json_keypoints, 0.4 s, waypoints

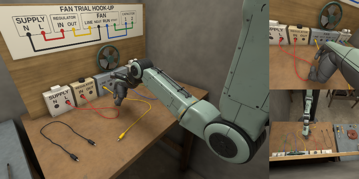R 557 81 64, 12 36 -92, 95 -32 0, 17, tips 22 31 129, 23 82 131, 8 53 89, -13 48 80. Base. Camera -18 317 465, 75 -46 -48, -54 -84 -4
{"arm": {"points": [542.4, 38.0, 174.8, 539.6, 87.4, 63.9, 574.7, 75.4, 63.9], "thumb": [22.1, 31.1, 129.0], "index": [23.0, 81.9, 130.7], "middle": [8.3, 52.7, 89.0], "ring": [-13.4, 48.5, 79.6]}, "base": [0.0, 0.0, 0.000]}

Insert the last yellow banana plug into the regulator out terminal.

{"arm": {"points": [502.0, 45.9, 166.2, 478.0, 90.9, 56.1, 514.8, 94.8, 55.8], "thumb": [22.2, 31.4, 129.1], "index": [22.3, 82.1, 130.6], "middle": [8.3, 52.8, 88.4], "ring": [-13.3, 48.5, 79.7]}}
